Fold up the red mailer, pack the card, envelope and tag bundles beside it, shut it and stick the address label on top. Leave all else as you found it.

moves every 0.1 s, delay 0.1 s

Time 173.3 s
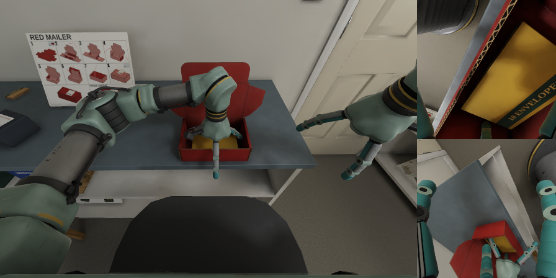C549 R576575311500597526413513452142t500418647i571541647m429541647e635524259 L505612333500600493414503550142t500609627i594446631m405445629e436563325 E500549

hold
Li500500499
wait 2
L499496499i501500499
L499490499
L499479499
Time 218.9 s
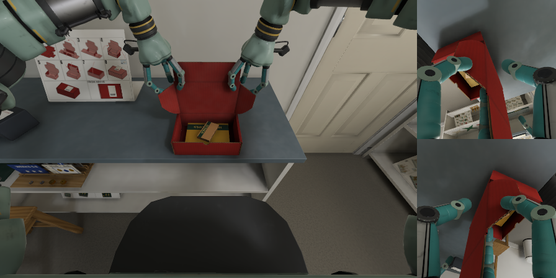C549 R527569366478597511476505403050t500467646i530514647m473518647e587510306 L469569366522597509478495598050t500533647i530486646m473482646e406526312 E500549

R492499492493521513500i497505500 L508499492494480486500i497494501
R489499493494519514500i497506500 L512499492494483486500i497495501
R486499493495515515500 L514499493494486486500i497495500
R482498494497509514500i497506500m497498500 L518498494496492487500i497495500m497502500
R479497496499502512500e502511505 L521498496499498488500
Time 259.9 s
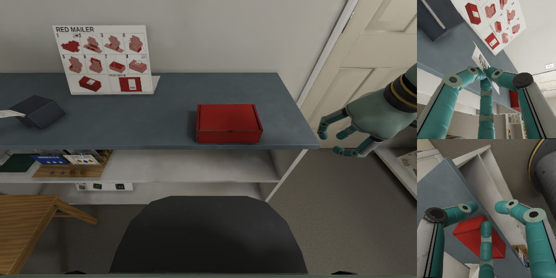C549 R576574312500596526413513453030t500477646i520511647m480511647e633540271 L338572327533526591509403524000t500508646i506496646m495497646e354530223 E500549

B467455500
B473463499
B480472500
B488483500
hold
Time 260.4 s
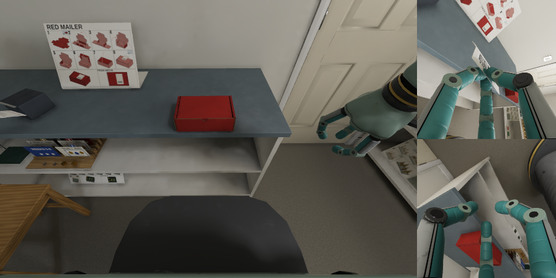C549 R576574313500596526413513452030t500477646i520511647m480511647e635540271 L337572328533526591509403524000t500508646i506496646m495497646e355531222 E500549

hold
hold
hold
hold
hold
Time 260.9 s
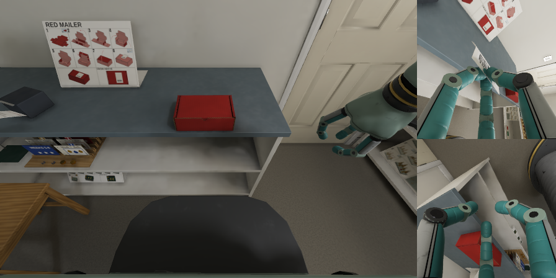C549 R576573312501597526413513453030t500477646i520511647m480511647e637540269 L338573327533526591509403524000t500508646i506496646m495497646e357530221 E500549

hold
hold
hold
hold
hold
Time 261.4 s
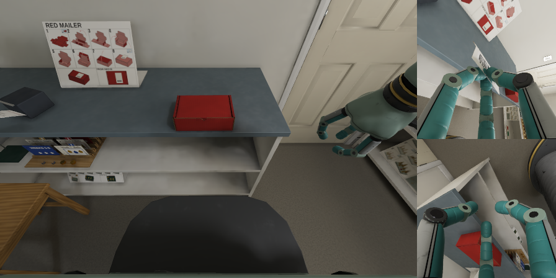C549 R576574312501597526413513452030t500477646i520511647m480511647e636540269 L338573327533526591509403524000t500508646i506496646m495497646e357530221 E500549

R489500517499496503500 L519501508505499499500
R477501535499493506500 L537504518511497497500
R466502551498490509500 L553507527515496495500
R462503558498489510500 L558509530517495495500
R461503559498489511500 L560508530517495495500
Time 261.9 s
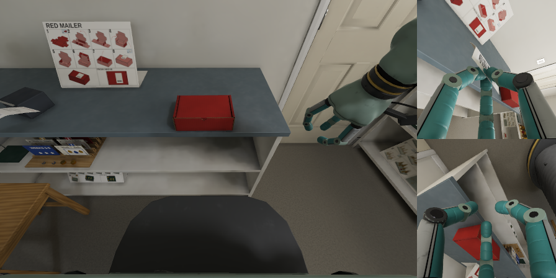C549 R568574325491597524417506445030t500477646i520511647m480511647e631541280 L350574334531513594504401512000t500508646i506496646m495497646e356536219 E500549

R461503558498488511500 L561508529516495495500
R461503558499488511500 L561506529514496496500
R461503558499488510500 L561504530511495497500
R460503559499489510500 L561502530507495498500
R460502559499489510500 L561499530504494499500
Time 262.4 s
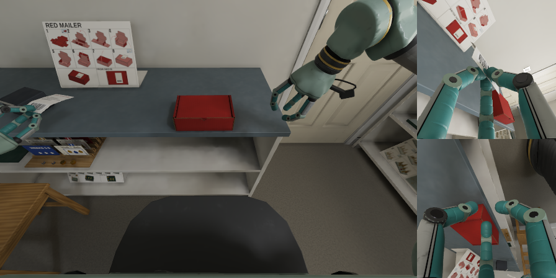C549 R552576348475595518427493432030t500477646i520511647m480511647e619544296 L373576346525493597498400494000t500508646i506496646m495497646e354550225 E500549

R462502557499489511500 L559497529499494500500
R463502555499489510500 L557495528496494501500
R464502555499489510500 L556495527494494502500
R463503555498489510500 L557495527493494502500
R464503553498490510500 L555495526492494502500
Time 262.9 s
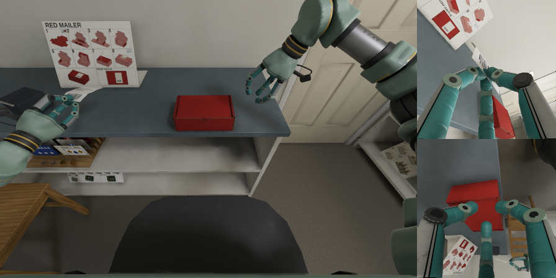C549 R538576368461591511438483423030t500477646i520511647m480511647e605546308 L393575356518496598498400496000t500508646i506496646m495497646e353554236 E500549

R466503550499491509500 L553496525492495502500
R471501544499492508500 L551496523492495502500e511510558
R480500530 L554496521492495502500e514506562
R490499515501497503500 L558494519492495501500
L563493516491495501500
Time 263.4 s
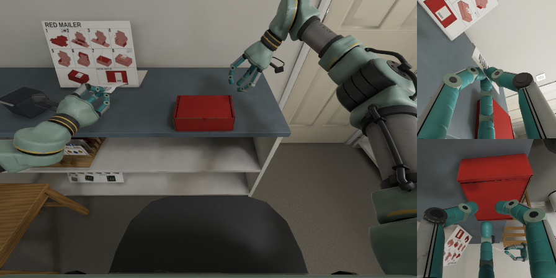C549 R526578385451587503450474417030t500477646i520511647m480511647e581544319 L416574366510507599500400507000t500508646i506496646m495497646e358559261 E500549

L565493512490495501500
L567492508490495501500
R501498499500500500500 L567493504489495501500e544495574
L568493502490495501500
L568493500490496501500
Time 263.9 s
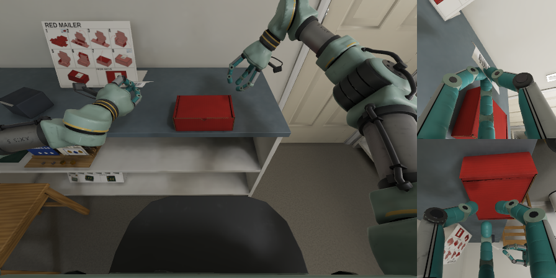C549 R526578386450587504450475417030t500477646i520511647m480511647e581544320 L438572370504519598500402519000t500508646i506496646m495497646e368559284 E500549

L568494499491496501500
L566495498492497500500
L565496497494497500500
R500499498 L564497496496498500500
L563499495
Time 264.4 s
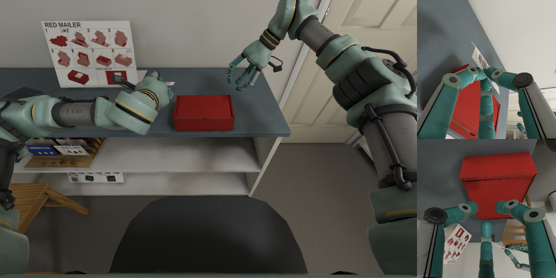C549 R526577386450587504450475417030t500477646i520511647m480511647e580544319 L466571369500530595500405530000t500508646i506496646m495497646e396557311 E500549

L562500495e565502532
L561501494e564502527
L561501494
L561501493
L557501493
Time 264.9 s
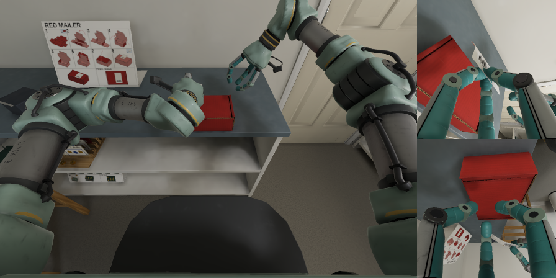C549 R526578386450587504450475417030t500477646i520511647m480511647e580544319 L490572368499531595500405531000t500508646i506496646m495497646e421558322 E500549

L541500494
hold
hold
hold
hold
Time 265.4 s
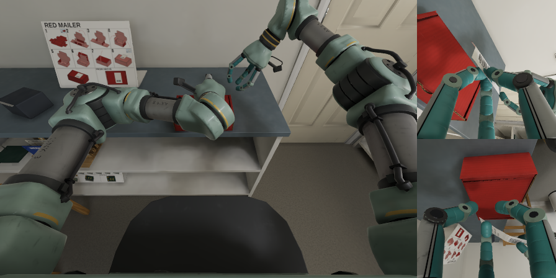C549 R526577386450587504450475417030t500477646i520511647m480511647e580544319 L500572366499531595500405531000t500508646i506496646m495497646e432559324 E500549

hold
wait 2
R499499497 L499499498
L498499498
hold
hold
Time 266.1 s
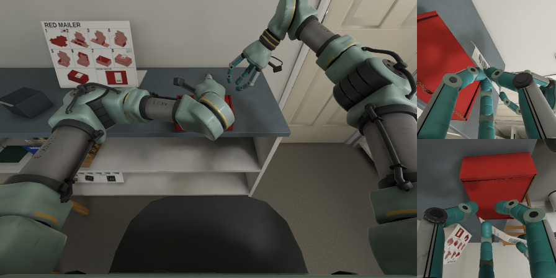C549 R525578385450587504450475417030t500477646i520511647m480511647e580544319 L500572366499531595500405531000t500508646i506496646m495497646e432559324 E500549

hold
L500508499
L500517500
L499526501
L499529502500501500500
L499529502
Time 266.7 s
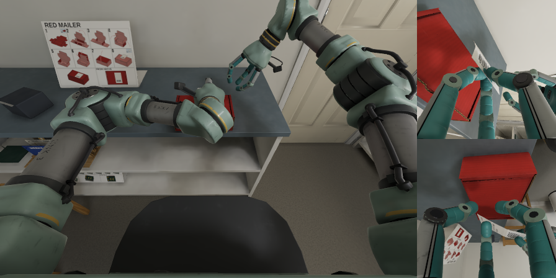C549 R525578385450587504450475417030t500477646i520511647m480511647e580544319 L500578367499531595500405531000t500508646i506496646m495497646e431563324 E500549

R498499498 L499528501
R487502498 L499523500501500500500e499510497
R475505498 L499518498
R463508498 L499515497502500500500
R459511497500501500500 L499514496502501500500
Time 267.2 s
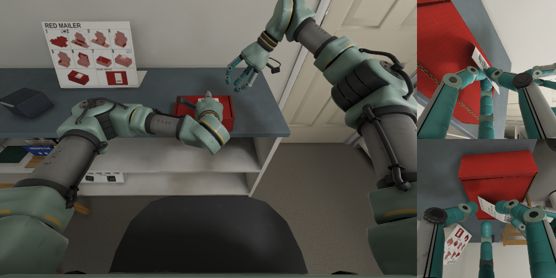C549 R521580385450587504450475417030t500477646i520511647m480511647e577546320 L500589368500530595500405530000t500508646i506496646m495497646e431569323 E500549

R458511497 L499514496502500500500
R460511498 L499513496503500500500
R463513498 L500513496
R468515498 L500513496502500500500
R473518498 L500508497502500500500
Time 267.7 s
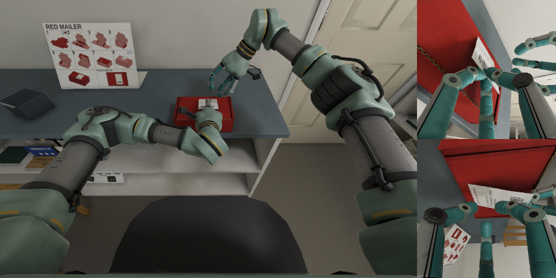C549 R506586385450587504450475417030t500477646i520511647m480511647e569550323 L500595367500527596500404527000t500508646i506496646m495497646e431574322 E500549

R478519498
R484520498
R488518498
R493515498
R497513498
